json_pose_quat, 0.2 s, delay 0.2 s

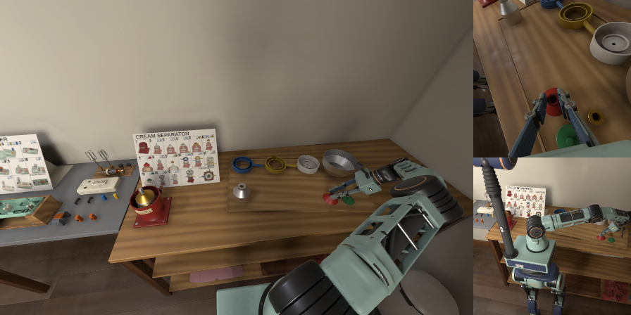R 460 -413 59, 22 55 -81, 93 -37 0, 27. Base. Camera 3 126 761, 74 -8 -67, -11 -99 0
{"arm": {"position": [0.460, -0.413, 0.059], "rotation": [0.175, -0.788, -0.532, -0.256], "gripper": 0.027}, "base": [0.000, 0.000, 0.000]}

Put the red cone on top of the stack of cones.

{"arm": {"position": [0.461, -0.405, 0.082], "rotation": [0.176, -0.788, -0.532, -0.256], "gripper": 0.021}}
